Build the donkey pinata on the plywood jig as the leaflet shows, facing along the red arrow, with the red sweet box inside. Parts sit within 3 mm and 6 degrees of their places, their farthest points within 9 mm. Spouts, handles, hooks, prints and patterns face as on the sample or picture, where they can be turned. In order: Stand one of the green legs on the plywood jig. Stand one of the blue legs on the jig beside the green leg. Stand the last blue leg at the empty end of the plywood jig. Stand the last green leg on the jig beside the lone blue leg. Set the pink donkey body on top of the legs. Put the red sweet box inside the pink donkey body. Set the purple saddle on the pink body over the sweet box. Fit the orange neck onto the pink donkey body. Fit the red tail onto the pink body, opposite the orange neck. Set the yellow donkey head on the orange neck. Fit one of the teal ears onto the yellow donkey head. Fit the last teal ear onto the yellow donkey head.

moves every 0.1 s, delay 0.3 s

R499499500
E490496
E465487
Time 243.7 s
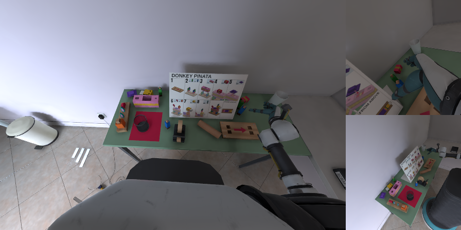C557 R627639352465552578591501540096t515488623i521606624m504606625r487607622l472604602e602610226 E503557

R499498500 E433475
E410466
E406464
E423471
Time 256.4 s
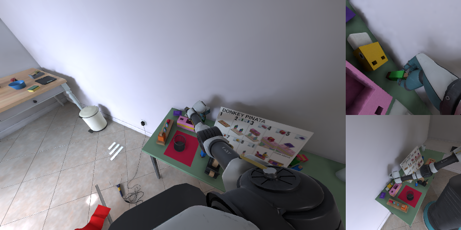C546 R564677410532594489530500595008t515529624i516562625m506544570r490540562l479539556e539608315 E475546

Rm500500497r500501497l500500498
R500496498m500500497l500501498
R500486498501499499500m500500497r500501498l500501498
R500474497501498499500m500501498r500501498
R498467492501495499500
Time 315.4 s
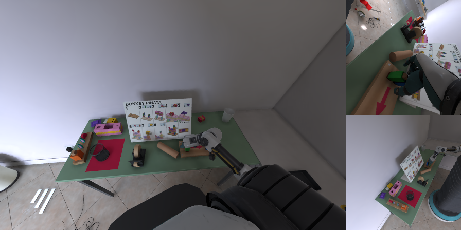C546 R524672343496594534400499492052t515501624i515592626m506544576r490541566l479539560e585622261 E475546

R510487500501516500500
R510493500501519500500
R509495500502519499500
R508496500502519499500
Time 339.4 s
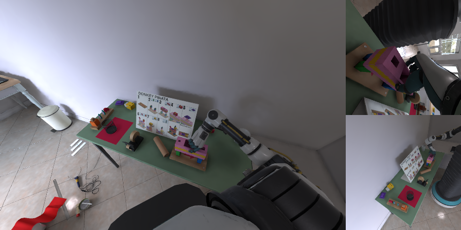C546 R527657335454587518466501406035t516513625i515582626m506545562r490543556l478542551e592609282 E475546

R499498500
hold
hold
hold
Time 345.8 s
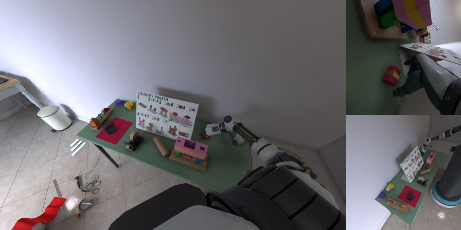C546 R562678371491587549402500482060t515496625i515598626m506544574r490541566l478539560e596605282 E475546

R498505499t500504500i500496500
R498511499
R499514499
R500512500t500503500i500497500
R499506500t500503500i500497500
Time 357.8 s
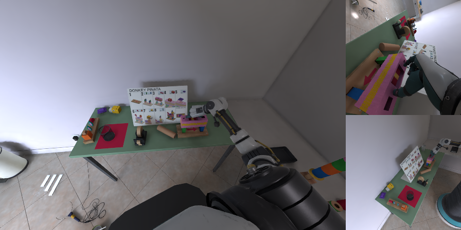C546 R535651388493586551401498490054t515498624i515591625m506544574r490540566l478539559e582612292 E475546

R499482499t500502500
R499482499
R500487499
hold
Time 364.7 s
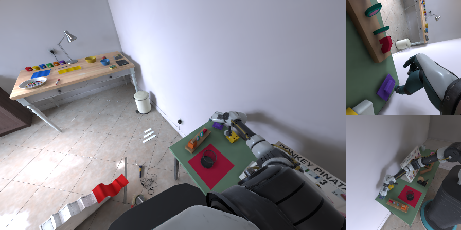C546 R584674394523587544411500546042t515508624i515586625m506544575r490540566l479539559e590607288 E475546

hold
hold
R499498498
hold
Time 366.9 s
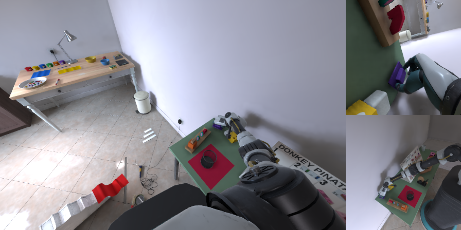C546 R593687398527587542415500553030t515514624i515576625m506544575r490540566l479539559e579609298 E475546

Rt500509499i501492499m500500498r500500498l500501499
Rt501518497i502484496m500500497r500500497l500500498
Rt502523495i503478494m500500497r500500497l501500497
Rm500500497r500500497l501500497
Rt502524494i503477493m500500497r500500497
Rm500500497r500500497l500500498
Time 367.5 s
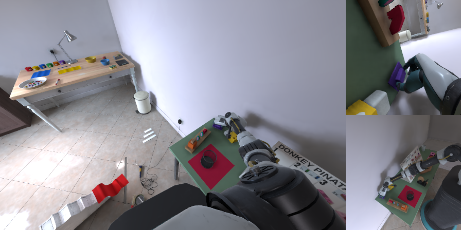C546 R593687398527587542415500553024t515518624i515572625m506544573r490540565l479539558e579609298 E475546

Rt501523495m500500497r500500497l500500498
Rm500500497l500500498
Rm500500497r500501497l500501498
R499495499
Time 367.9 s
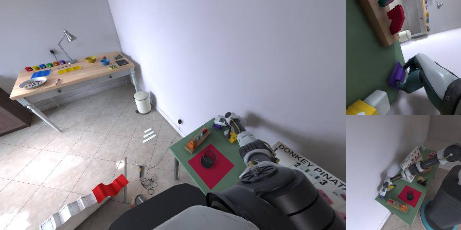C546 R593687398527587542415500553023t515520624i516571625m506544569r490540561l479539555e579609298 E475546

R497486499500499500500t502523495i502477494m500500497l500501498
R495474499500498500500r500501498
R491462500500496500500
R486453501500494500500t503523494m500501499r499501499l500501499
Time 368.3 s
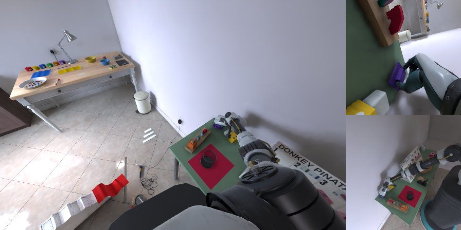C546 R592685398527587542415500553023t515519624i516571625m506544565r490541558l479540552e581609297 E475546

R483450502500493500500
R483451503500493500500
R483450504500492501500r500502499
R483450503500491501500
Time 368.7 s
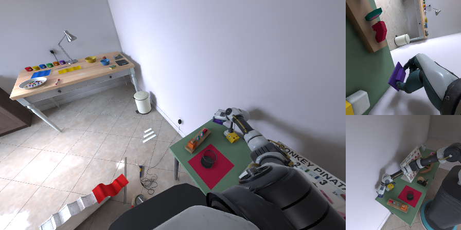C546 R588670399524587544412500547023t515519624i515571625m506544563r490542556l478541551e588606293 E475546

R483450503500491500500
R484451503500491500500
R483450504500491500500
R483450503500492500500
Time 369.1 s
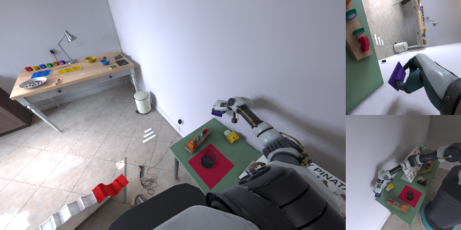C546 R581649401518587547407500537023t516519624i515571625m506545563r490543556l478541551e595597292 E475546

R484451503500492500500t501523494
R484451503500492501500
R484452503500493501500
R484454503500493500500
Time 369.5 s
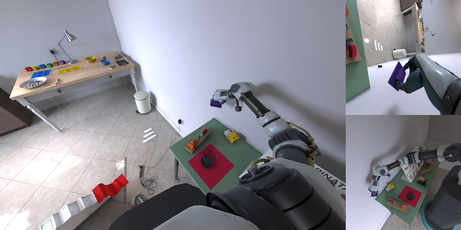C546 R574628403512587548403500524023t516520624i515571625m506545563r490543556l478541551e598589296 E475546

R487464502499495500500
R491474501500497500500
R495486500t500522495i504477493
R498494499500499500500
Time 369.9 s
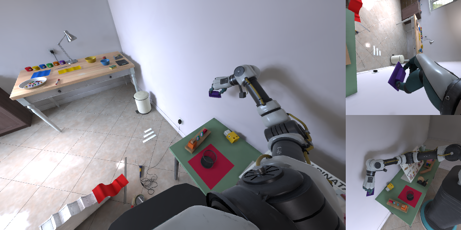C546 R567609405507587549401500514023t516520624i515571625m506545563r490543556l478541551e595585302 E475546

hold
hold
R499498499
hold
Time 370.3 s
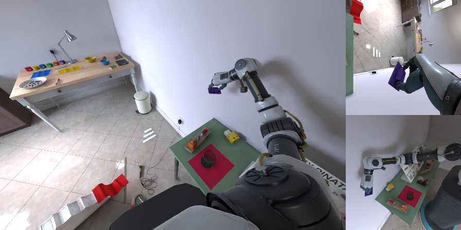C546 R566605405506587549401500512023t515519624i516571625m506545563r490543556l478541551e592585306 E475546

B499500498
Rt503523494 B495500491
B490501482
B485501473
B480502463
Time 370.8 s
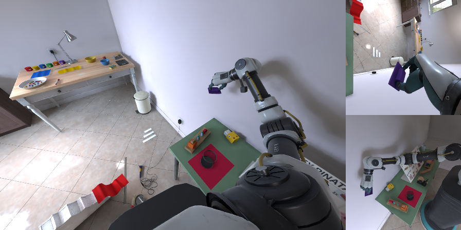C547 R566605405505587549401500512023t514519624i516571625m506545563r490543556l478541551e592585306 E475546

B475502454
B471503446
B468503440
B464504434
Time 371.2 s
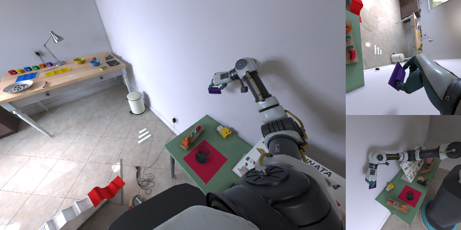C547 R566605404505587549401500512023t515519624i516571625m506545563r490543556l478541551e595585301 E475546

B462505429
B459505424
B458505421
B457505420
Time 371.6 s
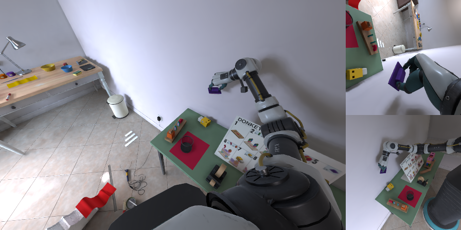C547 R566605405505587549401500512023t515519624i516571625m506545563r490543556l478541551e592585305 E475546

B457506419
B457506420
Rt504523495 B458505421
B460505425
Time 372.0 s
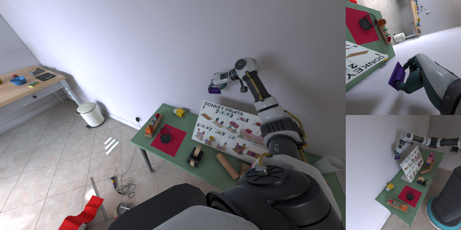C547 R566605405505587549401499512023t515519624i516571625m506545563r490543556l478541551e595585300 E475546

B461505428
B464504434
B468503440
B472503446
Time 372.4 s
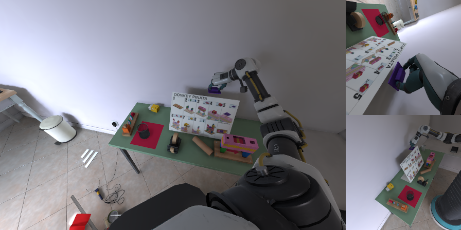C546 R565604405505587549401499512024t517519624i516571625m506545563r490543556l478541551e592585306 E475546

B475503453
B479502462
B484501472
B490501481
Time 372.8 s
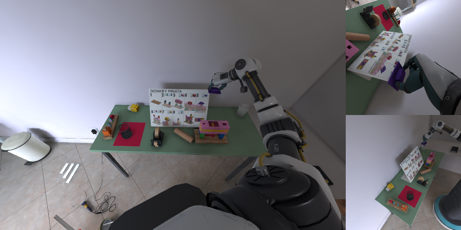C546 R566604405505587549401499512024t517519624i516571625m506545563r490543556l478541551e593585304 E475546

B495500490
hold
Rt501523494i502478493
hold
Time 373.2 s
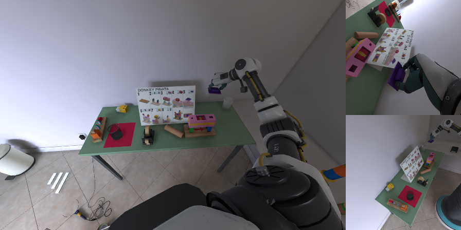C546 R566604406505587550401499512024t517519624i516571625m506545563r490543556l478541551e592585307 E475546

hold
hold
hold
hold
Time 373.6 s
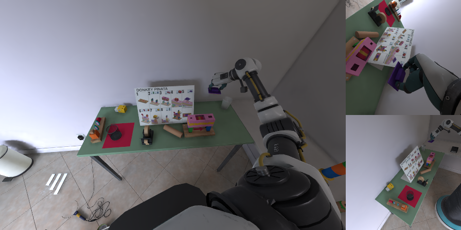C547 R566605405505587549401500512024t517519624i516571625m506545563r490543556l478541551e592585305 E475546

hold
R498500498
R494509494500499500500
R488521488500497500500
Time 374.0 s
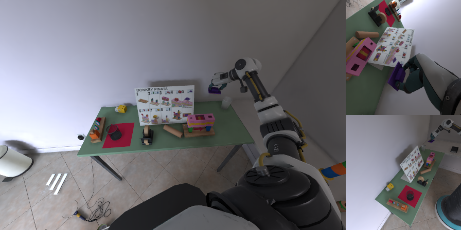C546 R566605405505587549401500512024t517519624i516571625m506545563r490543556l478541551e592585306 E475546

R483532483500494499500t500523495
R479540480500492499500
R477544479499492499500
R477545478499492499500
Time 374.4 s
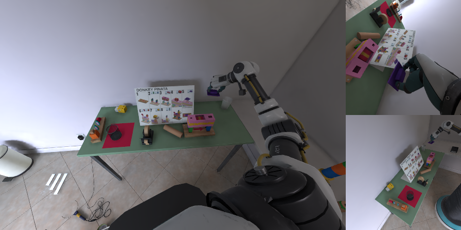C546 R564609403504587549400500510024t517519624i516571625m506545563r490543556l478541551e594586303 E475546

R478544479500492499500
R481541482500493499500
R485535486499495500500
R491524492500497500500
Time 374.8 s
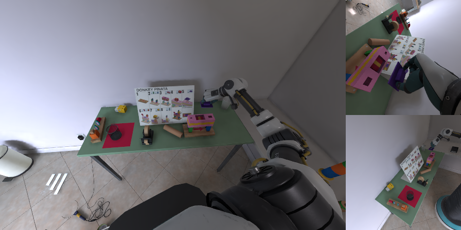C546 R554628395500587549400501498024t516519624i516570625m506545563r490543556l478541551e595593297 E475546

R495513496
hold
hold
hold
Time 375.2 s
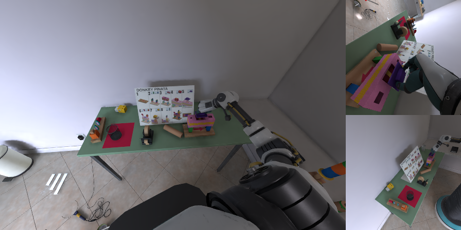C546 R548644389497587549401502490024t516519624i516570625m506545563r490543556l478541551e591602293 E475546

hold
R500498499
hold
R500499499
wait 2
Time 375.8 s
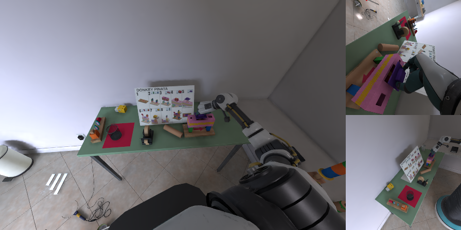C546 R548645389497587549401502490024t516519624i516570625m506545563r490543556l478541551e591602293 E475546

hold
R499499499
R499502499499500501500
R499504499499501502500
R499504499
R499504499
R499503499
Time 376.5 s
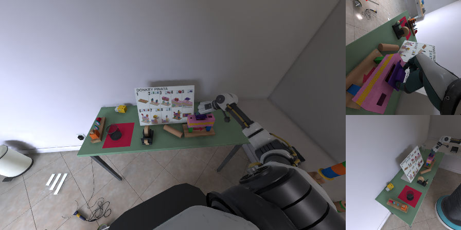C546 R548646389496588548400501490024t516519624i516570625m506545563r490543556l478541551e591603293 E475546

R499503499
R499503499
R499498499
hold
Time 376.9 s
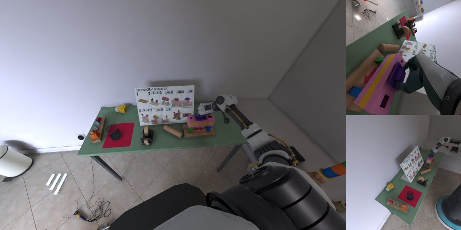C546 R548648389496588548400500491024t516519624i516570625m506545563r490543556l478541551e590604293 E475546

hold
hold
hold
hold
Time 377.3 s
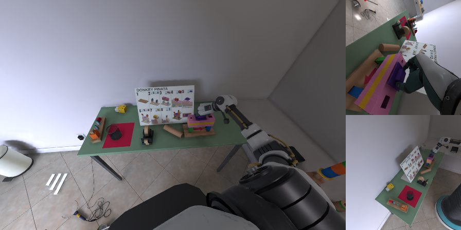C546 R548648389496588548400500491024t515519624i516570625m506545563r490543556l478541551e590604293 E475546

hold
R499500499t503528493i503474492
R499502500499501500500t503529492i503474491
R499504500498502500500
R499506500498502500500
R500507500
R500507500499501500500
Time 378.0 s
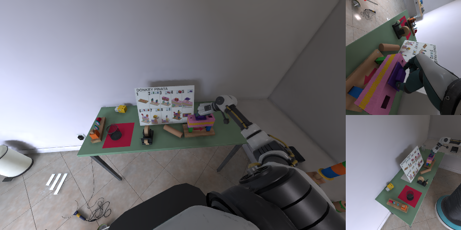C546 R548649389496588547400500492024t515519624i514570625m506545563r490543556l478541551e589604293 E475546

R500508500
R500509500
R500511499
R499513499
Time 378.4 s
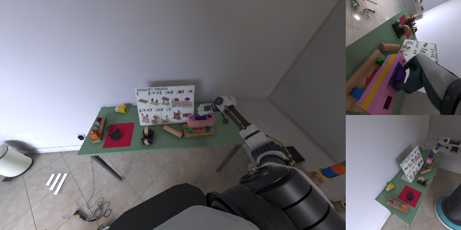C546 R548650389497588547400500493023t514519624i514571625m506545563r490543556l478541551e589605294 E475546

R500515500
R500499501
hold
R499500502500500500500
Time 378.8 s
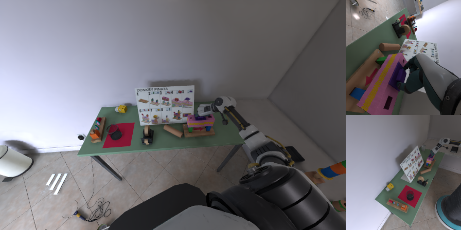C546 R548651390497588548400500494023t513519624i514570625m506545563r490543556l478541551e589606294 E475546

Rt503529492
hold
hold
hold
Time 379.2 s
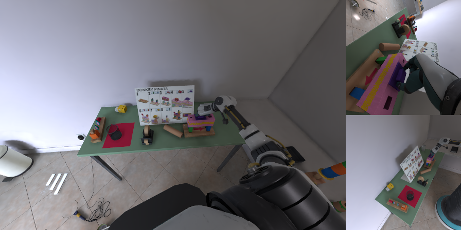C546 R548650389497588547400500494023t514519624i514570625m506545563r490543556l478541551e589605293 E475546

R499501500499500500500t502522495i503480494
R499500500t501508499i501493499
R499499499t500499500i500501500
R499497499t500497500i500503500
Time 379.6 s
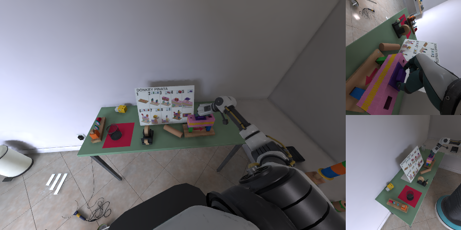C546 R548650389497588547400500494023t514519624i514570625m506545563r490543556l478541551e589605293 E475546

R499487499t500495500i500505500
R500476499499498500500t501488500i500514500m500499505r500498504l500499504
R501472497498493499500t501490500m500498507l500499503
R502475495497488499500t501494500i501508500m500498508r500498507l501498506
